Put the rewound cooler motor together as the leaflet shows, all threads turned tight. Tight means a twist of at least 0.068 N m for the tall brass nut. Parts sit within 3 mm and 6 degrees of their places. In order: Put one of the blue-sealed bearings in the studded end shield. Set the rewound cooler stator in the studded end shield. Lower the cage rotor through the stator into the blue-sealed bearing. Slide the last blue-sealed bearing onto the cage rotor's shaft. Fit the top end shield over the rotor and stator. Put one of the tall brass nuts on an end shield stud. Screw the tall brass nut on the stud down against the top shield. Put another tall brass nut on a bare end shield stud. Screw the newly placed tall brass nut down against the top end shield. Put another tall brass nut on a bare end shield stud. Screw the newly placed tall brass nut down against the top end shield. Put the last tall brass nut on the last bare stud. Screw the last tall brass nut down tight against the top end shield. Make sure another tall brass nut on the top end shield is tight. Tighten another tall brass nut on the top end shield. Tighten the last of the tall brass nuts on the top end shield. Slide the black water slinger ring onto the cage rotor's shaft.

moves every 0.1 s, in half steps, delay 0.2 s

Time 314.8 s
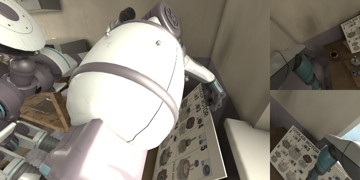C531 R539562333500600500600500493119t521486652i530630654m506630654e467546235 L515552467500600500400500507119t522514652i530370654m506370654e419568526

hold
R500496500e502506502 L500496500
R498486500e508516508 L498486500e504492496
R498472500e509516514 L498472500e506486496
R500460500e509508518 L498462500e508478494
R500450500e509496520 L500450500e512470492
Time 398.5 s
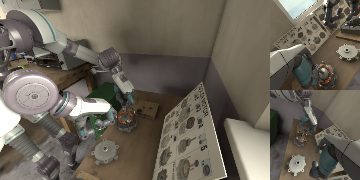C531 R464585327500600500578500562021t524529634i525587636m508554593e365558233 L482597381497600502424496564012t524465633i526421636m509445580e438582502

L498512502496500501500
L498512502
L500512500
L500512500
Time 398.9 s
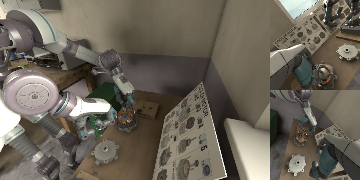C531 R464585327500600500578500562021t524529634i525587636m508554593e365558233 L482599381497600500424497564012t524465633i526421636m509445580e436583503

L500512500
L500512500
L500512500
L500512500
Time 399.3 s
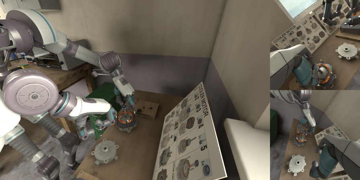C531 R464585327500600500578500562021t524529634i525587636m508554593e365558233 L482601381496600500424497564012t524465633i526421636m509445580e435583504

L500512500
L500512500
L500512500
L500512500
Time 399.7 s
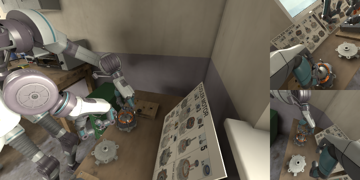C531 R464585327500600500578500562021t524529634i525587636m508554593e365558233 L482604381497600500424497564012t524465633i526421636m509445580e434584504

L500512500
L500512500
L500512500
L500512500
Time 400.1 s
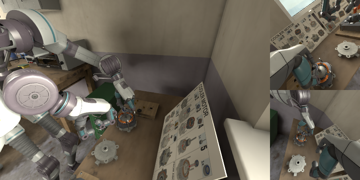C531 R464585327500600500578500562021t524529634i525587636m508554593e365558233 L482607381496600500424497564012t524465633i526421636m509445580e433585504

L500512500
L500512500
L500512500
L500512500
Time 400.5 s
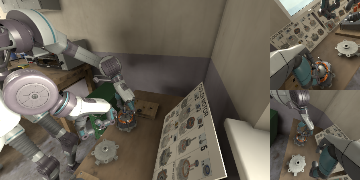C531 R464585327500600500578500562021t524529634i525587636m508554593e365558233 L482609381497600500423497564012t525465633i526421636m509445580e432586504

L500512500
L500512500
L500512500
L500512500
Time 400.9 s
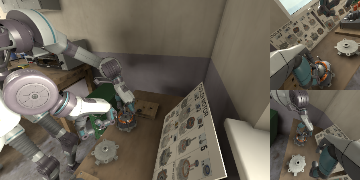C531 R464585327500600500578500562021t524529634i525587636m508554593e365558233 L482611381496600500424497564012t524465633i526421636m509445580e431587505

L500512500
L500512500
L500512500
L500512500
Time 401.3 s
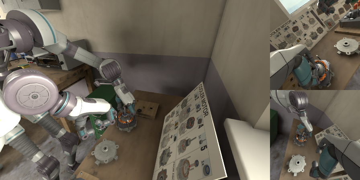C531 R464585327500600500578500562021t524529634i525587636m508554593e365558233 L482614381496600500423497564012t525465633i526421636m509445580e430587505

L498512500
L500512500
L500508500
L500500500
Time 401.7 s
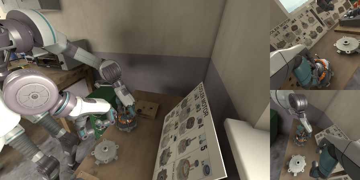C531 R464585327500600500578500562021t524529634i525587636m508554593e365558233 L482617381496600500424497564012t524465633i526421636m509445580e429588505

hold
hold
hold
hold
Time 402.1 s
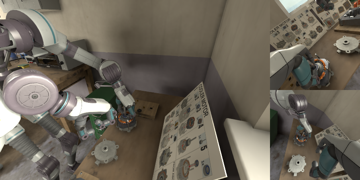C531 R464585327500600500578500562021t524529634i525587636m508554593e365558233 L482617381497600500423497564012t524465633i526421636m509445580e429588505

hold
Lt501492497i502510496m500500499
Lt500497499i500503499
Lt500501500i500499500m500500501
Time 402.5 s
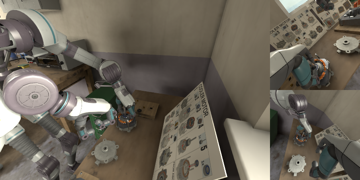C531 R464585327500600500578500562021t524529634i525587636m508554593e365558233 L482617381497600500423497564012t524465633i526421636m509445580e429588505

Lm500500501
Lt500502500i500498500
hold
Lt500504500i499495500m500501504
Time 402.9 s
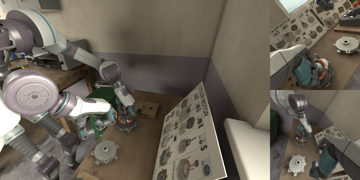C531 R464585327500600500578500562021t524529634i525587636m508554593e365558233 L482617381496600500424497564013t523466633i526420636m509445580e429588505

Li499495500m500500507
Lt501501500m500500507
Lm500500507
R500502500 L500496500i500500499m500501506
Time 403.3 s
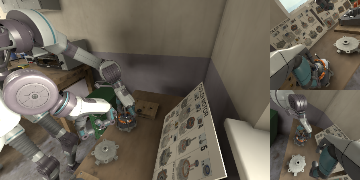C531 R464585327500600500578500562021t524529634i525587636m508554593e365558233 L482617381496600500423497564019t523470633i525415636m509445585e429588505

R497518507500498500500 L500480502m500500504
R494536513498494502500 L503462506m500500502
R491556520498492502500 L514450524500504500500
R491570524498490502500 L527452549500508500500m500500501
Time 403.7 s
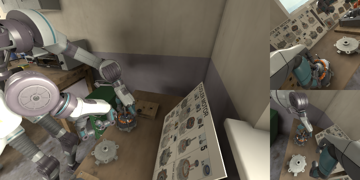C531 R463587328500600500578500563021t524529634i525587636m508554593e365558233 L482614381497600500423497564018t524469633i525415635m509446592e429588505

R488584528496488503500 L541454573500512500500
R488590530497486505500 L545458586500514500500
R491584524498490502500 L540458595500514500500
R494574515 L531458599500514500500
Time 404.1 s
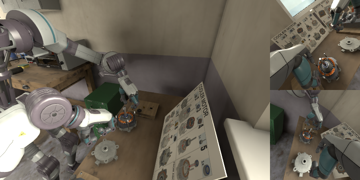C531 R462600332498600498573503568021t524529634i525587636m508554593e365564236 L486606389497600500427498568018t524469633i525415635m509446593e430580512

R495556507 L513456599500514498500
R498538502 L496454600500514498500
R498520500 L476456597498514500500
L465458590498514500500
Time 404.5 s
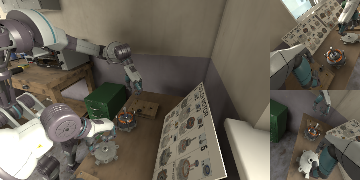C531 R460616335497600498570504571021t524529634i525587636m508554593e363571239 L493596412499600501435499576018t524469633i525415635m509446593e425564529

R500500500 L461464577500512500500
L465470564500510500500
L472478546500508502500
L483486533
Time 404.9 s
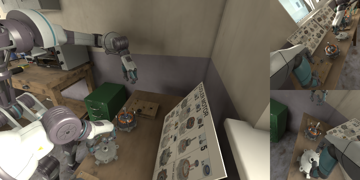C531 R460618336497600498570504571021t524529634i525587636m508554593e363572239 L487588428500600500442500581018t524469633i525415635m509446593e412541546

L490494518500502502500
hold
hold
L500500500500500500500
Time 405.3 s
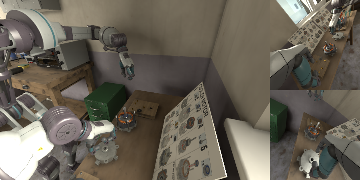C531 R460618335497600498570504571021t524529634i525587636m508554593e363572239 L482584435500600500445500583018t524469633i525415635m509446593e406525551

hold
hold
hold
R500506500
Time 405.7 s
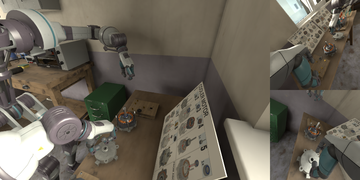C531 R460618336497600498570504571021t524529634i525587636m508554593e363572239 L482584435499600500445500583018t524469633i525415635m509446593e406524551

R500510500
R500512500e502498500
R502512500
R502512500
R500514500
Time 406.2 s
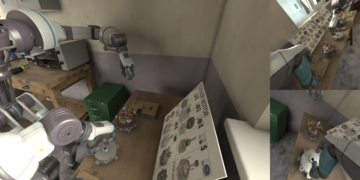C531 R460619336497600498570504571021t524529634i525587636m508554593e363572240 L482585435499600500445500583018t524469633i525415635m509446593e406524551

R500512500
R500512500498498500500
R500512502
R500512500
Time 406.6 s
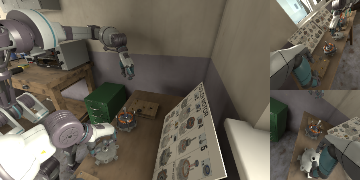C531 R460622336497600497570504571021t524529634i525587636m508554593e362573240 L482584435499600500445500583018t524469633i525415635m509446593e406524551

R500512500
R500512500
R500510500
hold
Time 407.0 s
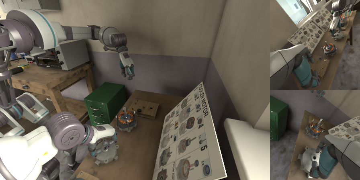C531 R460624336497600497570505572021t524529634i525587636m508554593e362574240 L482584435499600500445500583018t524469633i525415635m509446593e406524551

hold
Ri500499500
Rt500504500i500495500
Rt501505500i501495500
Ri501495500
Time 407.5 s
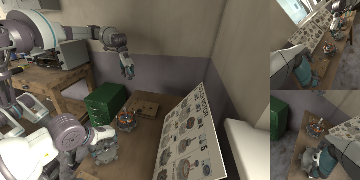C531 R460626336497600497570505572021t524529634i525586636m508554593e362574240 L482584435499600500445500583018t524469633i525415635m509446593e406524551

Ri501495500
Rt500502500i501495500
Ri500495500
Rt500499499i500499499
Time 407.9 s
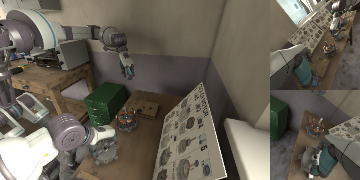C531 R460626336497600497570505572013t525534634i526580636m508554593e362574240 L482584435499600500445500583018t524469633i525415635m509446593e406524551

Rt500502498i500497498m500500498
Rm500500496
Rt500504499i500496499
Rt500504499i501495499m500500496
Rt500505498i501494498m500500496
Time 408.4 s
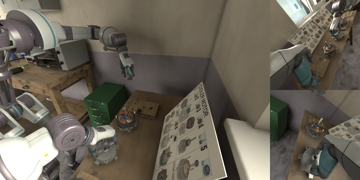C531 R460626336497600497570505571012t525535633i526578635m508555590e362574240 L482584435499600500445500583018t524469633i525415635m509446593e406524551

Rt500506498i501493498m500500496
Rt500507497
hold
Rt500508497i501492497m500500498
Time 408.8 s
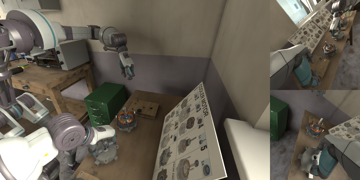C531 R460626336497600497570505571012t524535634i526578635m508555586e362574240 L482584435499600500445500583018t524469633i525415635m509446593e406524551

hold
Rt501509496i502491496m500501497
hold
Rt501510496i502490496m500500498
hold
Rt501511495i502489495m500500498 Lt500499500
R500500500 Lt500496500i501504500
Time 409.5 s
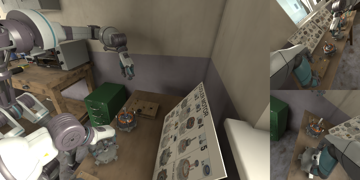C531 R460626336497600497570505571012t524535634i527578636m508555582e362574240 L482584435499600500445500583018t524469633i525415635m509446593e406524551

R500496500 Lt500495500
R500488500 Li501505501
R500480500
R500468502 Lt500499500i500502500
R500454502 Lt500499500
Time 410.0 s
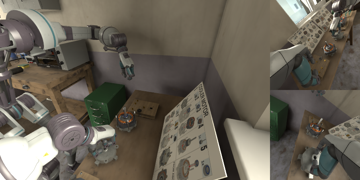C531 R460625335497600497570505571012t524535634i527578636m508555580e362574240 L482585435499600500445500583012t524465633i526419635m509446593e406524551

R503434506 Lt499500500
R506418513 Lt500500499i500503499m500500499
R515408534 Lt500499500i500501500m499500500
R526410553e574484522 Lt500499499i500502499m500500499
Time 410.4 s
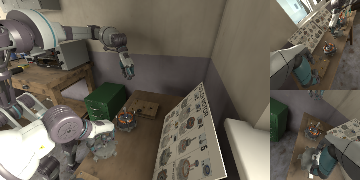C531 R460616336497600497570504571012t524535634i527578636m508555579e364571239 L482584435499600500445500583010t524463633i526421635m509446593e406524551

R535424576e595492539 Lt500499500i500499500m500500501
R543440589500498500500
R546454596 L500502500
R546458596
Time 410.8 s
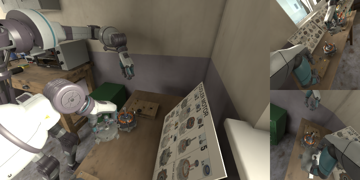C531 R464600343497600497570504571012t524535634i527578636m508555579e378568243 L482584435500600500445500583008t524463633i526423635m508446592e406524551

R545460599502498498500
R544462597
R538482583500498498500
R532512566
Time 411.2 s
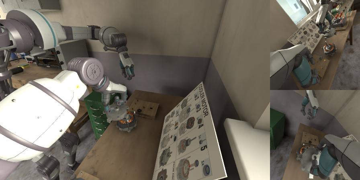C531 R474590363497600497569504572012t524535634i527578636m508555579e399569258 L482585435499600500445499583008t524463633i526421635m508446593e406524551

R520534540e518514530
R508538515502500500500
R500524500
R498512498
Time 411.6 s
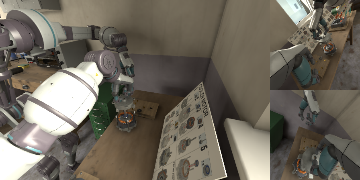C531 R481589379497600496568504573012t524535634i527578636m508555579e410570269 L482585435499600500445499583008t524463633i526421635m508446593e406524551

hold
hold
hold
hold
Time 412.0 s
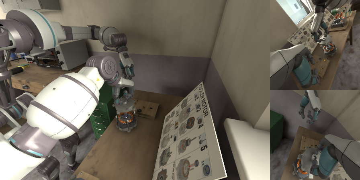C531 R481594380498600497568504573012t524535634i527578636m508555579e409572269 L482584435500600500445500583008t524463633i526421635m508446593e406524551

R500500498
R498504498500500498500
R498510498
R498512498500500498500
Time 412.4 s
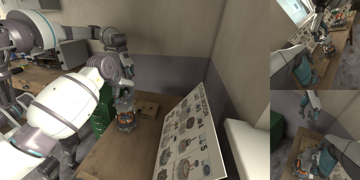C531 R482594380498600497568504573012t524535634i527578636m508555579e409572269 L482585435499600500445500583008t524463633i526421635m508446593e406524551

R498510498500502498500
R498510500
R500510500
R500510500
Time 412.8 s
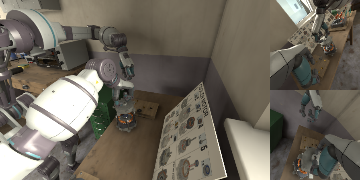C531 R481596379499600497569503573012t524535634i527578636m508555579e407573269 L482585435499600500445500583008t524463633i526421635m508446593e406524551

R500512500
R500512500
R500510500
R500510500
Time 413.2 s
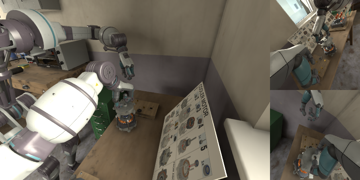C531 R481599379499600497569503572012t524535634i527578636m508555579e406575269 L482585435499600500445500583008t524463633i526421635m508446593e406524551

R500512500
R500512500
R500512502
R502512502
